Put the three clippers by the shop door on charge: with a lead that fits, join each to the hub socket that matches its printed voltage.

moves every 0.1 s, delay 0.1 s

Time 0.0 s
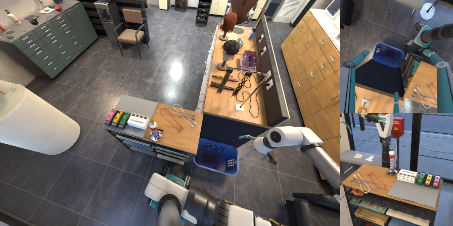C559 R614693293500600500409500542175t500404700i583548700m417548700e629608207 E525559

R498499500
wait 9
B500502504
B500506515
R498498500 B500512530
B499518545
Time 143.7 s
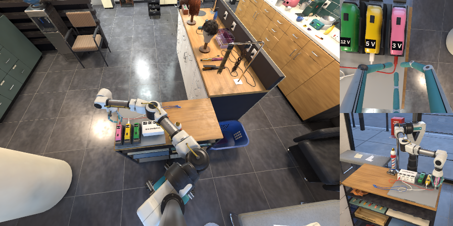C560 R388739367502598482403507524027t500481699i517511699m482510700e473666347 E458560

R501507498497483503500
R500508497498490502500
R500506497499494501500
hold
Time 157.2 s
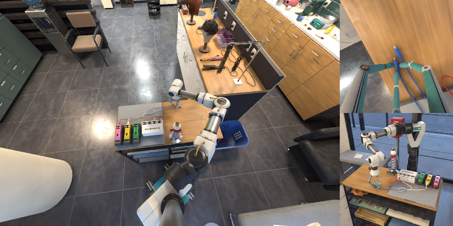C560 R512754416500600501427500432018t500485699i513508699m486508699e578664353 E458560

Rt500505500i496497500m504498500
Rt500501500i500499500m504498500
Rt500499500i501500500m505497500
hold
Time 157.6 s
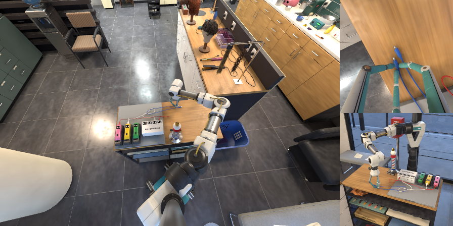C560 R512754416500600501427500432014t500487700i513508700m490506700e578664353 E458560

Rm505497500
Rm505497500
Rm505497500
Rt500502499i498499499m502499499
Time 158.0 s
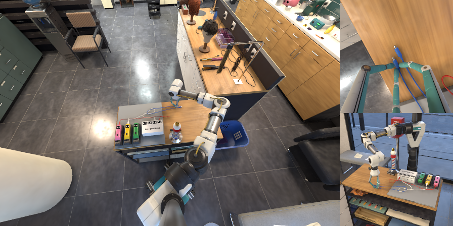C560 R512754416500600501427501432012t500487700i514508700m493504700e578664353 E458560

Rt500508497i491495497m508496496
Rt500513495i483491493m516491492
Rt500515494i478487491m520490490
Rt500512496m519492492
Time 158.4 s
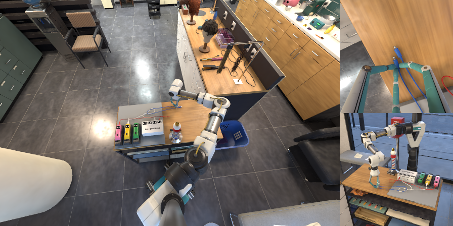C560 R512754416500600501427501432005t500492697i513508699m496501698e578664353 E458560

Ri480487492
Rm518493492
R500500499
hold
R500501499
Rm519494492
hold
R500502499
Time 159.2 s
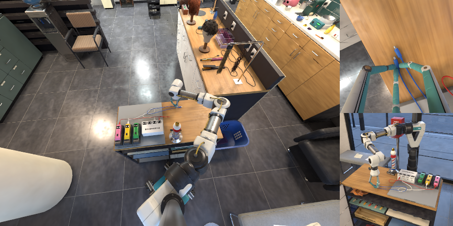C560 R512754416500600501427501432005t500493698i512508699m496501698e578664353 E458560

hold
Rt500510496m519495492
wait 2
Ri480487491m520496492
R500501499
R500498499
R500493499
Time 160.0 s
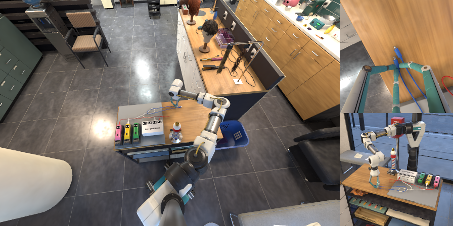C560 R512754416500600501427500432004t500493697i512508698m496501698e578664353 E458560

R500485499
R499475499
R499468498i479487491m520497492
R499468498
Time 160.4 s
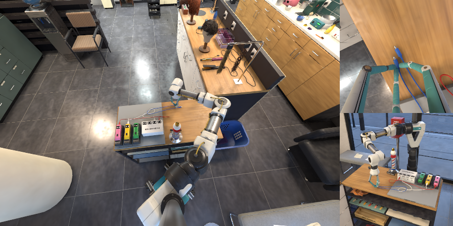C560 R512749416500600501427501432004t500493697i513507699m497501698e578663352 E458560

R500474498
R500482498
hold
hold
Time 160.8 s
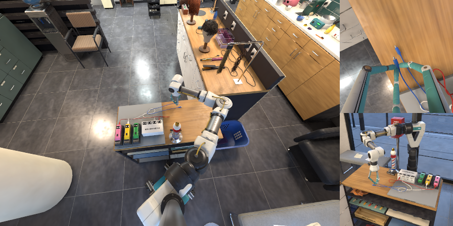C560 R512741416500600501427501432004t500493697i513507699m497502698e579661352 E458560

Rt500509497i478487490m520497492
hold
hold
R495498496500502499500
R489497493500506498500
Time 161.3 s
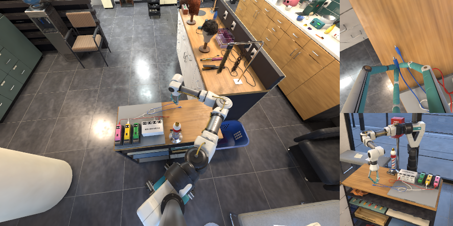C560 R512741416500600501427501432004t500493697i513507699m497502698e579661352 E458560

R478496487501512497500
R468495482502517495500t501508497i477488490m520498492
R459494477503523493500e473502514
R452494475504527492500t500511496i479488492m517490492
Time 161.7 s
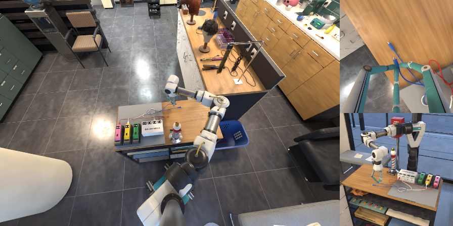C560 R502740411506600502416506447005t500493697i513508699m497502698e573662355 E458560

R449494474504529492500
R449494474505529492500
R450493475506529492500
R451493476507530493500
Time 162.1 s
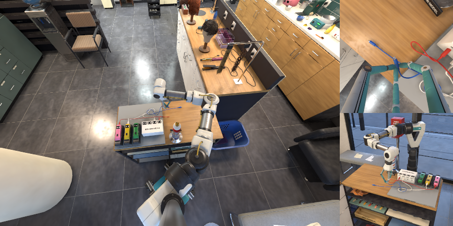C560 R486738402517599504404517479004t500493697i513507699m496501698e557664361 E458560

R452493476508530493500
R453494477509530493500e445502510
R453493477510529493500e445494508
R454493477510528493500e443484506
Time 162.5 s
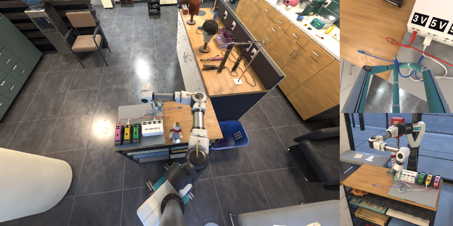C560 R470736395527596506405526516004t500493697i512507699m496501698e539665365 E458560

R456493477511528493500t500507498i486491495m512495495e444479503
R458494478511527493500e443475500
R460499477510525495500e445477497
R461504476508521496500i485492494e449485494
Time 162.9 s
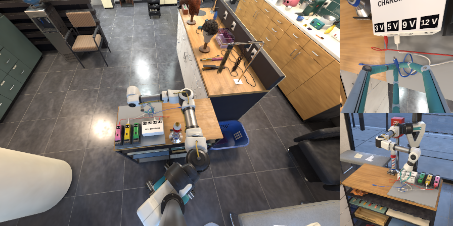C560 R456734387537593507418529548005t500492698i513507699m496501698e519656366 E458560

R466511475506516498500e458496493
R470517474504511499500
R478518476502507500500
R484516478500504500500
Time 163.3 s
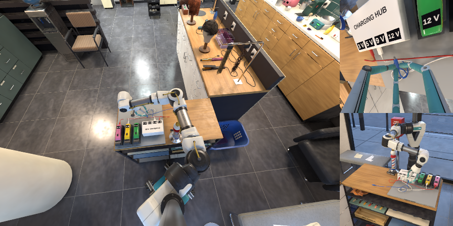C560 R445740380540591506427528563005t500492698i513508699m496501698e506657364 E458560

R492511484
R496505489
R499501494
R500500496
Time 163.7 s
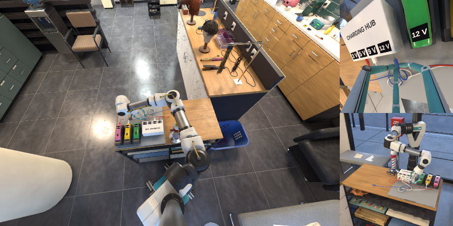C560 R443743376541591505428528564005t500492698i513508699m496501698e504659363 E458560

hold
hold
hold
R501499497
R501499495499499500500
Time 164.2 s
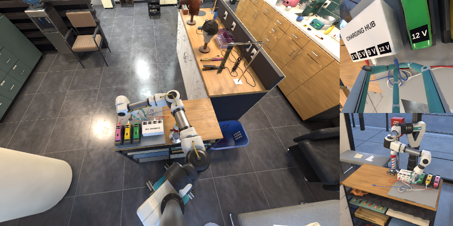C560 R443743375540591505428528564005t500492698i513508699m496501698e504659363 E458560

R501499493
R501499492499498500500
R501499492
R501499493
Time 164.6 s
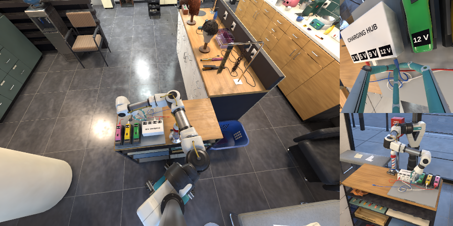C560 R444743373540591505427529562005t500492698i513508699m496501698e505659363 E458560

R501499493
R501499494
hold
Rt500509497i484488493m516492493
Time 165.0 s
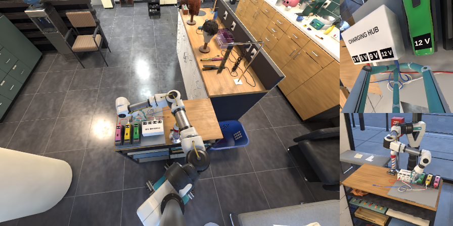C560 R444743372540591505427529562005t500493698i512509699m495502698e505659363 E458560

Rt500510496i482486492m518490492
Rt500511496i480485491m520489491
hold
R500499496499500500500m519490491
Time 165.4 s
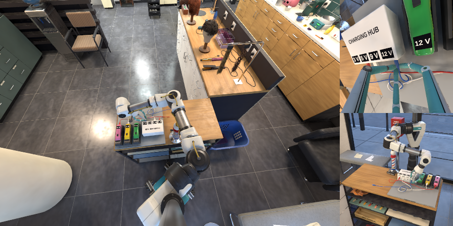C560 R444743372540591505427529562004t500494698i512509699m496501698e505659363 E458560

R500499498498501500500
R499499499497501499500
R499499501496502499500
R499499501496502499500
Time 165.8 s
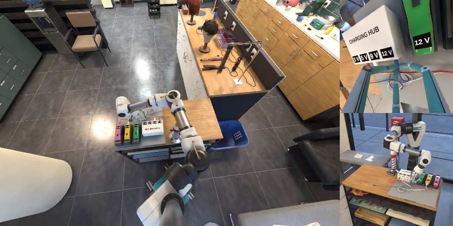C560 R444743372541591502428531562004t500493698i512508699m496501698e504659363 E458560

R500499499
R501498497t500507497i486490494m512495494
R501498496
R500499495t500508497i485490494m514494494
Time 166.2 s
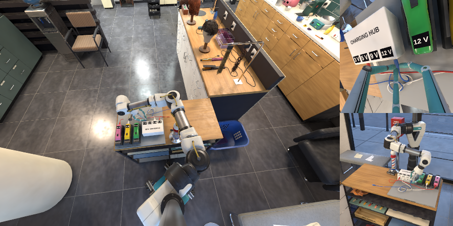C560 R444743372541591499429533562005t500493698i512508699m496501698e504660363 E458560

Rt500509497i483488493m516492493
R500499496t500511496i481486492m518491492
Rt500512496i480486491m519490491
hold
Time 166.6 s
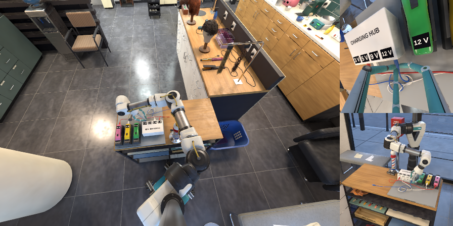C560 R444743371541591499429533562004t500493697i512508699m496501698e504660363 E458560

Rt500511496i480485491
hold
R500499496499500500500
R500499495
R500499494498501500500
R500499492497501500500
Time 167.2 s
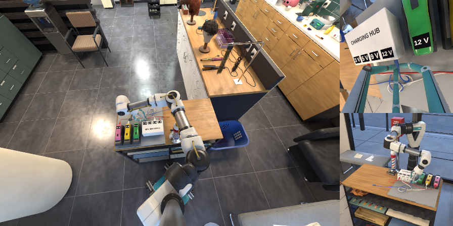C560 R444743371541591498429533562004t500493697i512508699m496501698e504660363 E458560

R500499491496501499500e497497499
R500499490496501499500e496494499
R499499490i482483491m520490491e496492499
R499500490498501500500e497494500
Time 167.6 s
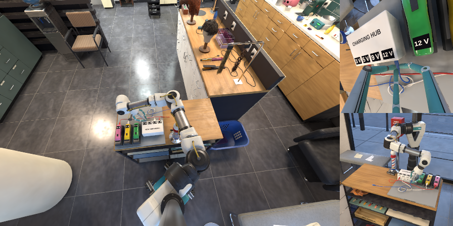C560 R444743370542591495430536562005t500494697i511510699m495502698e503658362 E458560

R499500490498501500500e498497500
Re498499500
R499499491
hold
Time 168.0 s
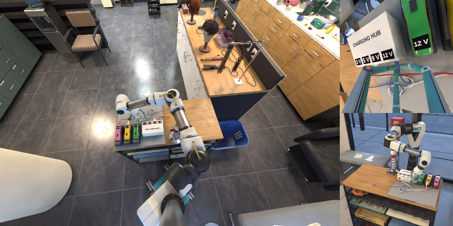C561 R444743369542591493431537562005t500495697i511510699m495503699e503655361 E458560

Rt499508497i483481491m521489490
Rt499509497i481481490m522488489
R500499490i481480490m523488489
R500499489
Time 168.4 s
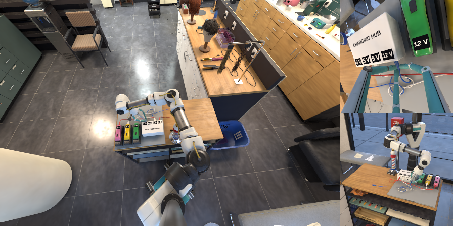C561 R444742368542591493431537562005t500495697i511510699m494503699e503655361 E458560

R500499488t499509497
R500499487t500511495i479484490m522487489
hold
hold
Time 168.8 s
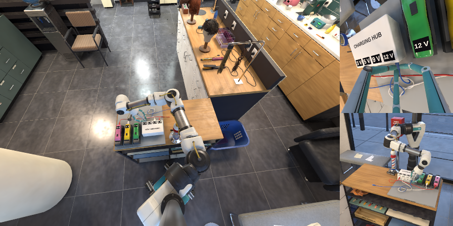C560 R444742367542591493431536562005t500496696i510511699m494503699e503655361 E458560

hold
R499500494
R500500496t500510496i481482490
R500500499
R500500501
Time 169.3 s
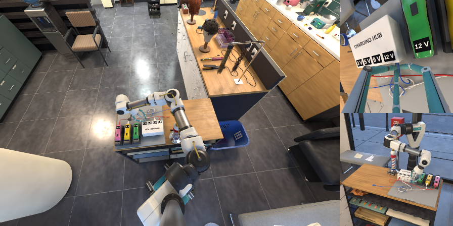C560 R444742368542591493431537562004t500496696i510511699m494503699e503655362 E458560

R500500503m522489489
R501500503
R501499503i479485490m521491490
R501499502t500507498i485490494m514493494
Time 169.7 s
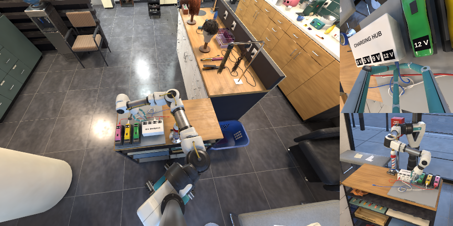C560 R445742370542590492431537562004t500494697i511508699m496501698e503656363 E458560

Rt500509497i482489492m516492493
Rt500511496i480488491m518491492
Rt500513495i478486490m520491490
Rt500510496i483490493m515493493
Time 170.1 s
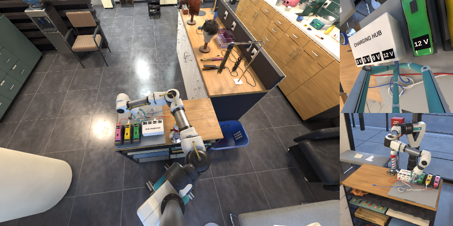C560 R445742371542590492431537562004t500493697i512508699m496500698e504656363 E458560

R500499501t500503499i494497498m505498498
R500499502t500499500i500501500m499500500
R499497503t500499500i501501500m499501500
R499495505t500499500i501501500m498501500
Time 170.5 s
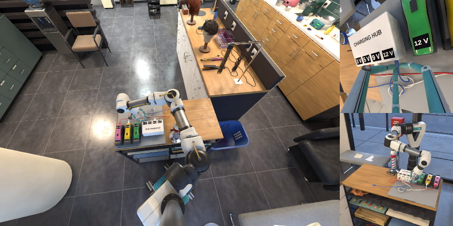C560 R445742371542590492431537562008t500491697i514509700m494501699e504656363 E458560

R500490506t500498500i502501500m498501500
R502485508t500494501i505502500m494504500
R506478513t500492501m490507501
R512475517500498500500t500493501i502500500m492507501e509480501
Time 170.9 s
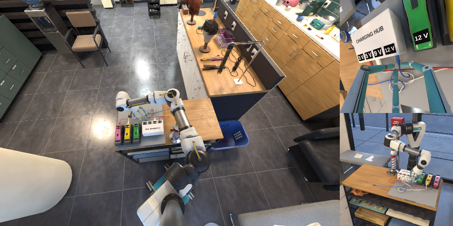C560 R445738374542591492431537562020t500485698i518511700m488505699e504654363 E458560

R520475521498495502500t500496501i499499500e517475503
R527478523497491503500t500498501i499499500m498502500
R534487522494485505500
R538494521492479507500t500499500
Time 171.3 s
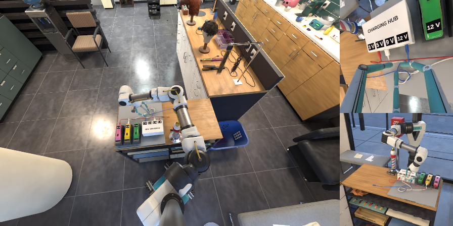C560 R453733383539592493424537553027t500481699i517510700m483509699e512649365 E458560

R543501519491473509500
R545503518491470510500
R547505517491468511500
R548505517492468510500e562505497
